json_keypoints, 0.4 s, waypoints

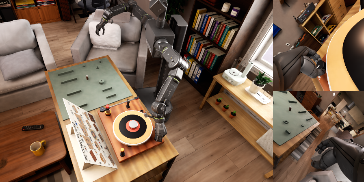R 522 -283 181, 0 0 -100, 94 34 0, 31, tips 13 18 105, 20 61 105, 6 61 106, -8 34 56, -18 32 50. L 258 801 69, 0 0 -100, 3 -100 0, 22, tips 13 -21 104, 20 -56 105, 6 -55 106, -8 -36 47, -18 -35 43. Base. Camera 556 1307 1067, -18 -66 -73, -98 20 6
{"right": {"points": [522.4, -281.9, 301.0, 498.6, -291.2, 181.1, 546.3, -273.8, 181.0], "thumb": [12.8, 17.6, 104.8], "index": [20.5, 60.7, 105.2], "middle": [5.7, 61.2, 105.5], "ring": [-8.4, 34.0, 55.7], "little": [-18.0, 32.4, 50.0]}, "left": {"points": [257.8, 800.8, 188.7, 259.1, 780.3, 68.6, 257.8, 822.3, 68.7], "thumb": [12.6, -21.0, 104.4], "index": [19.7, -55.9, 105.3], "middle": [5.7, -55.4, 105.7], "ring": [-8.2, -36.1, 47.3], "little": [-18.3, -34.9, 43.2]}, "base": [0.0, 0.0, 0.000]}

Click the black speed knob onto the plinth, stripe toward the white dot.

{"right": {"points": [522.5, -282.2, 300.9, 498.7, -291.4, 181.0, 546.3, -274.0, 180.9], "thumb": [12.9, 17.6, 104.9], "middle": [5.8, 61.2, 105.6], "little": [-17.7, 32.6, 49.4]}, "left": {"points": [257.5, 800.7, 184.7, 258.6, 787.7, 64.6, 257.7, 815.0, 64.7], "thumb": [14.6, -46.8, 95.4], "index": [17.7, -41.9, 101.3], "middle": [4.7, -43.4, 100.7], "ring": [-8.3, -35.4, 46.9], "little": [-18.0, -34.9, 43.2]}, "base": [0.0, -0.1, 0.000]}
